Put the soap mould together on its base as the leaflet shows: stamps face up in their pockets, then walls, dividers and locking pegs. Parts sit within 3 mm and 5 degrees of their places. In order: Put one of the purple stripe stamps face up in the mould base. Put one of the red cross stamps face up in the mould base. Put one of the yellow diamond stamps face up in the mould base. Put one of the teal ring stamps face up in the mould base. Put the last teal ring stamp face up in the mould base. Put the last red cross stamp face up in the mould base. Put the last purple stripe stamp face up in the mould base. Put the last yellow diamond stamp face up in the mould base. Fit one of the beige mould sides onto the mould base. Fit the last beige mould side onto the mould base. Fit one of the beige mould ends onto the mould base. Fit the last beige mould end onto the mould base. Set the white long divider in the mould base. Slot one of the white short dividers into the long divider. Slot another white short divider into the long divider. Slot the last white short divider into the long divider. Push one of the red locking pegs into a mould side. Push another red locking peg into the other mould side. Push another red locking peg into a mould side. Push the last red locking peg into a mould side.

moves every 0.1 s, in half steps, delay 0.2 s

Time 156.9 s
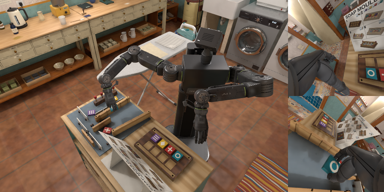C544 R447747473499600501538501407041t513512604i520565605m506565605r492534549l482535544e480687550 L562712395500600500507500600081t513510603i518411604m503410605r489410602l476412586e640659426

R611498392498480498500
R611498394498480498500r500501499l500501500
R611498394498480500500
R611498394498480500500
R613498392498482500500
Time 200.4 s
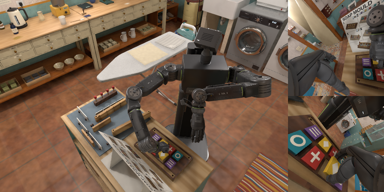C544 R521763396514598485574500568049t513507604i520568605m506568605r491536547l482535543e483698452 L559712397500600500510500600081t513510603i518411604m503410605r489410602l476412586e637658426

hold
hold
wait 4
R504504504
R504510504500498500500
R504514504
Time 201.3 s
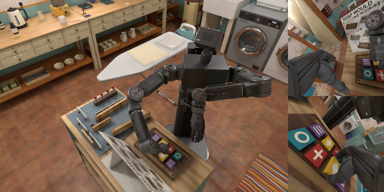C544 R521765396514598485572500569049t513507604i520568605m506568605r491536547l482535543e483697452 L559712397500600500510500600081t513510603i518411604m503410605r489410602l476412586e637658426

R504514504
R502512504
R502508502
R502506502
hold
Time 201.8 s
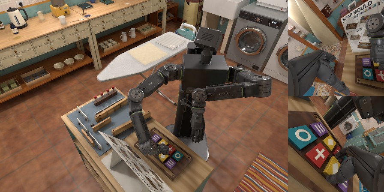C544 R521768396515598485571500570049t513507604i520568605m506568605r491536547l482535543e484699451 L559712397500600500510500600081t513510603i518411604m503410605r489410602l476412586e637658426

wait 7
Rt500512499i499494500m500494499
Rt501500500i500500501m500499500
Rt500499500i500501500m500501500
Rt500499500i500502500m500502500
Rt500499500i500503500m500503500
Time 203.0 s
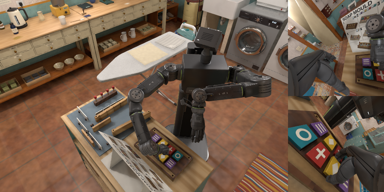C544 R521768396515598485571500570051t513505604i520568605m506569605r491536547l482535543e484699451 L559712397500600500510500600081t513510603i518411604m503410605r489410602l476412586e637658426

Ri500503500
Rt500497500i500507500m500504500
R502500500i500507500
Rt500499500i500508500
hold
R502486502i501505499e502486498
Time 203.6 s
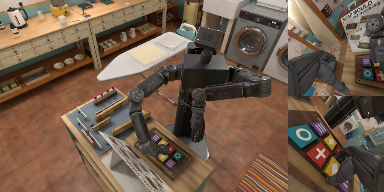C544 R521768396515598485571500570059t513501604i519573605m506574605r491536547l482535543e484699451 L559712397500600500510500600081t513510603i518411604m503410605r489410602l476412586e637658426

R502462502e500468498
R502436502t500506500i501495500m500494500r501498509l501498507e494458502
R500418504t500512500i500488501m500489500e496446504
R500416504t500513500i500486501m500488500r500499507l500499506e500434504
R502420502t500511500i500493500m500495500e506432502
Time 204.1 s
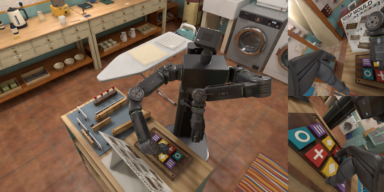C544 R521762396515598485571500570055t513505604i520574605m506571605r492534551l482533546e483693452 L559712397500600500510500600081t513510603i518411604m503410605r489410602l476412586e637658426

R502438502t500503500i500495500m500496500e510444497
R502462502t500503500
hold
R502492502t501515497i499492498m499492498r500500498l500500499
Rt500503500i500498500m500498500r500499500l501500500
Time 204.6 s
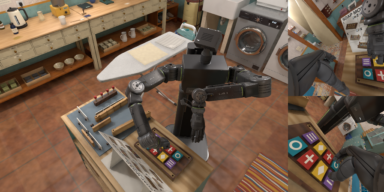C544 R521750396514598485571500570032t513516604i520561606m506561605r491534555l482533550e484683452 L559712397500600500510500600081t513510603i518411604m503410605r489410602l476412586e637659426

Rt500498500i500501500m500502500r500500501
R502496502r500500501l500500501
R502488502e502490498 L502488502e498490498
R502472502i500501500e502474498 L502472502e498474498
R502454502e502456498 L502452502e498456498
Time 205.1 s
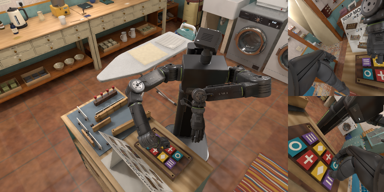C544 R521749396515598485571500570029t513519604i520560605m505560605r492534555l482533550e484683452 L559712397500600500510500600081t513510603i518411604m503410605r489410602l476412586e637658426

R502442504e502446498 L502442504e498446498
R502440504e504442496 L502440504e498444498
R502450504e504450496 L502450504e498452498
R502468502 L502468502
hold
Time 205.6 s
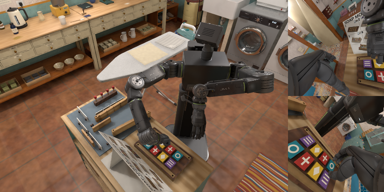C544 R521739396515598485571500570030t513518604i520560605m505561605r492534555l482533550e484673452 L559701397500600500510500600081t513510603i518411604m503410605r489410602l476412586e637648426

hold
hold
hold
hold
R478498534502522504500
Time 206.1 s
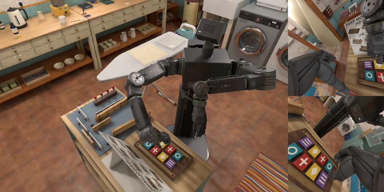C544 R521737396515598485571500570030t513518604i520560605m505561605r492534555l482533550e484671452 L559700397500600500510500600081t513510603i518411604m503410605r489410602l476412586e637646426

R454498563509546507500
R432498593513566509500
R423496607515576509500e411514642
R421496613516580507500e418534656 L502498504
R419498614520582505500e431550665
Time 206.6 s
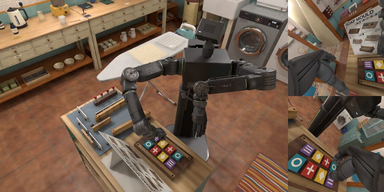C544 R512737407506599487589501546030t513518604i520560605m505561605r492534555l482533550e472671468 L559700397500600500510500600081t513510603i518411604m503410605r489410602l476412586e637646426

R419498614520582503500
R419498612522582501500
R417498614520582499500
R415502614522584497500
R413508614522584495500e517552659
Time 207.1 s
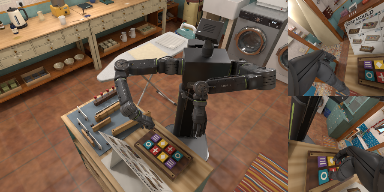C544 R495737430500600498600500492030t513518604i520560605m505561605r492534555l482533550e462682502 L559700397500600500510500600081t513510603i518411604m503410605r489410602l476412586e637647426

R415518612522582493500e526520649
R417532606519580491500e533500630
R422548597517578491500
R439562576515572491500
R456572557511562491500
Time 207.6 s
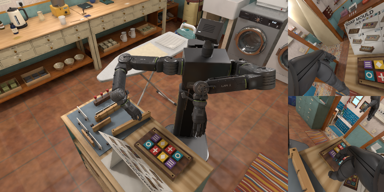C544 R479742452509599509580499440030t513518604i520560605m505561605r492534555l482533550e468688532 L559699397500600500510500600081t513510603i518411604m503410605r489410602l476412586e637647426

R474568534510546493500
R487556517506532496500
R497536508
R500518504500510500500
hold
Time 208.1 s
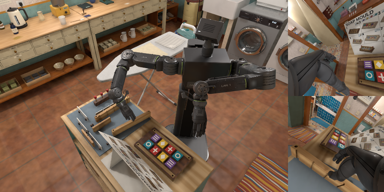C544 R474755459517598512556500417030t513518604i520560605m505561605r492534555l482533550e471688539 L559700397500600500510500600081t513510603i518411604m503410605r489410602l476412586e637647426

hold
hold
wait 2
R502512500502498500500
R502526500
R502540500
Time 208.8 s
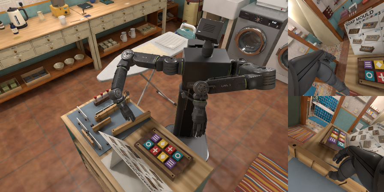C544 R474755459517598511555500416030t513518604i520560605m505561605r492534555l482533550e471688539 L559700397500600500510500600081t513510603i518411604m503410605r489410602l476412586e637647426

R502546502
R500544502
R500536502
R502522502
R502510502
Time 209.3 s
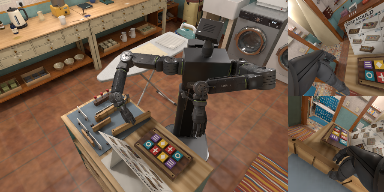C544 R473763459518598512556500417030t513518604i520560605m505561605r492534555l482533550e469689535 L559700397500600500510500600081t513510603i518411604m503410605r489410602l476412586e637647426

hold
Rt500502500i500498500m500498500
Rt500504500i500495500m500496500
Rm500496500
Rt500504500i500495500m500496500
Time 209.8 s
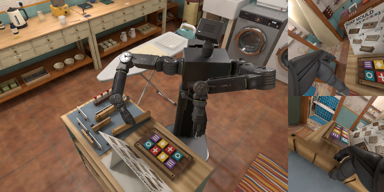C544 R473765459517598512556500417027t513520604i520558605m505559605r492534555l482533550e469689535 L559700397500600500510500600081t513510603i518411604m503410605r489410602l476412586e637647426

Ri500495500m500496500
Rt500503500i500495500m500496500
Rt499503500i499500500m500496500
Rt500499500m500495500
Rt500503499i500496499m500499499
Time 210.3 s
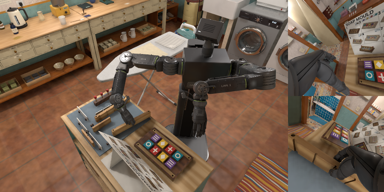C544 R473765459517598512556500417018t513523604i520553606m505554605r492534555l482533550e469689535 L559700397500600500510500600081t513510603i518411604m503410605r489410602l476412586e637647426

Rt501511497i500492498m500495498r500500498l501500498
Rt502519494i499489497m499493496
Rt502520493m499491496r500500497
Rt502520493i498489496l501500498
Rr500500498
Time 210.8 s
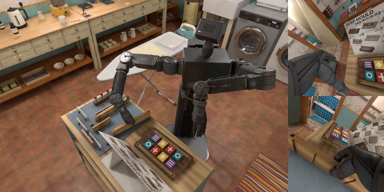C544 R473765459517598512556500417015t513525604i520552605m505552605r492534554l482533549e469689535 L559700397500600500510500600081t513510603i518411604m503410605r489410602l476412586e637647426

Ri498488496r500500498l500500498
Rr500500498l500500498
hold
Rr500500498l500500498
hold
R502496502
R502492502t503519493r500501498l500501499
R502484502
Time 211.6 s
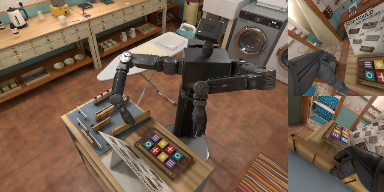C544 R473765459517598512556500417015t512525604i520552605m505552605r492533549l482533544e469689535 L559700397500600500510500600081t513510603i518411604m503410605r489410602l476412586e637647426

R502476502e505504510
R502474502
R502474502
R502478502r500501499l500501499
R502484502
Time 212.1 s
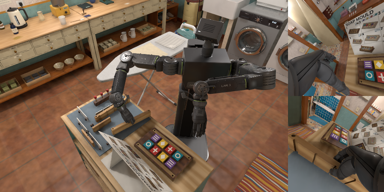C544 R473762459517598512556500417015t513525604i520552605m505552605r492534548l482534544e470690537 L559700397500600500510500600081t513510603i518411604m503410605r489410602l476412586e637647426

hold
hold
hold
hold
R502496502
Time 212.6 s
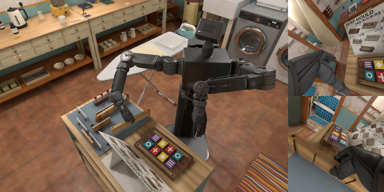C544 R473760459517598512556500417015t513525604i520552605m505552605r492535547l482535543e470689537 L559700397500600500510500600081t513510603i518411604m503410605r489410602l476412586e637647426

hold
hold
hold
R520474493500484500500
R539454479500468500500
R568448461500446500500
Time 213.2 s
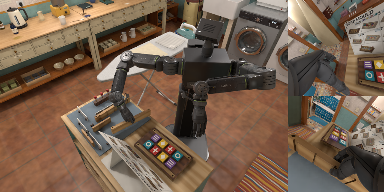C544 R474760459517598512557500418015t513525604i520552606m505552605r492535547l482535543e470689537 L559700397500600500510500600081t513510603i518411604m503410605r489410602l476412586e637647426

R589460448500430500500
R604474439500420500500
R612486436500418500500
R614492436502416500500
R616494436502416500500
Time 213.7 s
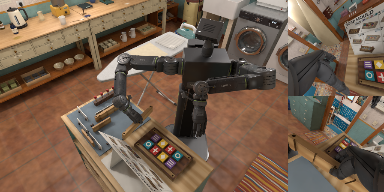C544 R490753449510598519587501451015t513525604i520552606m505552605r492535547l482535543e464686519 L559700397500600500510500600081t513510603i518411604m503410605r489410602l476412586e637647426

R616496436500416500500
R616496436500416500500e522480318
R616496436500418500500e542482319
R616498436500418500500e562486317
R616500436500418500500e577490329
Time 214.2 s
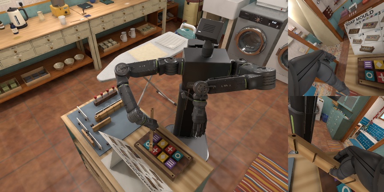C544 R511753435497597522600501507015t513525604i520552606m505552605r492535547l482535543e465682485 L559700397500600500510500600081t513510603i518411604m503410605r489410602l476412586e637646426

R614504438500418500500i498487495m500492497r499501500e595492335
R607508445500424500500e604490353
R593514454500434500500e604492377
R568520465498448500500
R543524479498464500500
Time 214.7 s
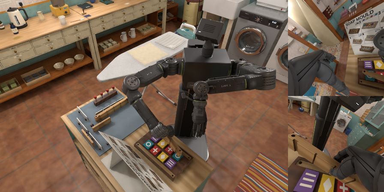C544 R532754422486597518582501558014t513525604i520552605m505552605r491536547l482535543e482680453 L559700397500600500510500600081t513510603i518411604m503410605r489410602l476412586e637647426

R523518490498478500500
hold
hold
R502500502
hold
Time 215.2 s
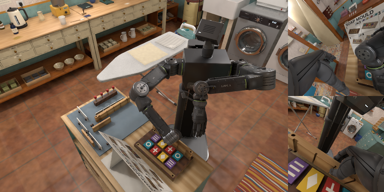C544 R537758419483597515571501571014t513525604i520552605m505552605r491536547l481535543e490682445 L559700397500600500510500600081t513510603i518411604m503410605r489410602l476412586e637647426

R502498502
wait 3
R502502502498500498500
R502508502496500494500
R502512504
R502514504
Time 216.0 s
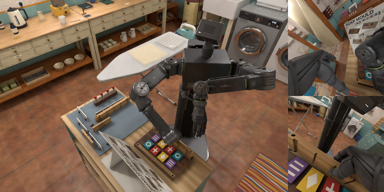C544 R537758419484598515571501571014t513525604i520552605m505552605r491536547l481535543e489682446 L559700397500600500510500600081t513510603i518411604m503410605r489410602l476412586e637647426

R502512504
R500508502
R500504504t504519493
hold
R500502504500500502500
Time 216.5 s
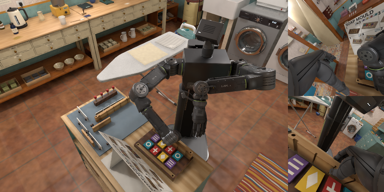C544 R537761419486598513571501571015t513525604i520552605m505552605r491536547l481535543e489684446 L559700397500600500510500600081t513510603i518411604m503410605r489410602l476412586e637647426

R502502504
R502504502
R502504502500500502500
hold
R502502502
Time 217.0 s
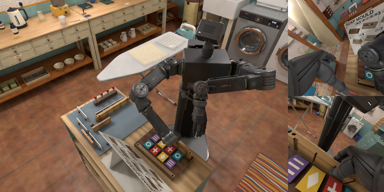C544 R537762420485598514571501571014t514525604i520552605m505552605r491536547l481535543e489684446 L559700397500600500510500600081t513510603i518411604m503410605r489410602l476412586e637647426

hold
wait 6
R502494502
R502488502
R504484502
R504482502
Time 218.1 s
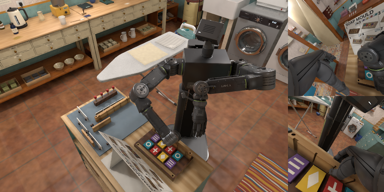C544 R537762420485598514571501571015t513525604i520552605m505552605r491536547l481535543e489684446 L559700397500600500510500600081t513510603i518411604m503410605r489410602l476412586e637647426

R504488502498500498500
hold
R502496500
Rt502519494m500493497
hold
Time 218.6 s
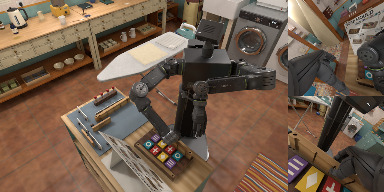C544 R538760419485598513571501571014t514525604i520552605m505552605r491536547l481535543e489683446 L559700397500600500510500600081t513510603i518411604m503410605r489410602l476412586e637647426

hold
hold
hold
hold
R502496504498498500500
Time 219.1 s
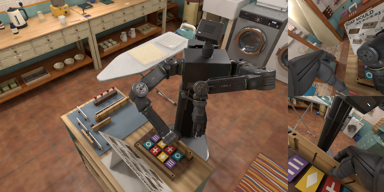C544 R537760419485598513571501571015t514524604i520552605m506552605r491536547l481535543e489683446 L559700397500600500510500600081t513510603i518411604m503410605r489410602l476412586e637647426

R504494504498496502500
R504498504e508492493
R504502504498496502500
R502506502
R502508502
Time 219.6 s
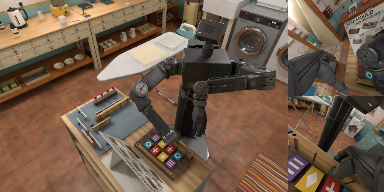C544 R538760420484598512569502572015t514524604i520552605m506552605r491536547l481535543e489683446 L559699397500600500510500600081t513510603i518411604m503410605r489410602l476412586e637647426

R500506504500500500500
hold
hold
R502502504502500502500
R504502502
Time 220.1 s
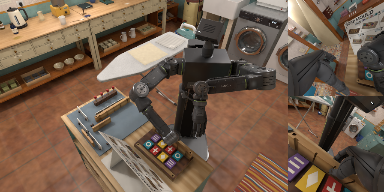C544 R537762420484598512569503572015t514524604i520552605m506552605r491536547l481535543e489683445 L559700397500600500510500600081t513510603i518411604m503410605r489410602l476412586e637647426

R504504502
hold
R502504502
hold
hold
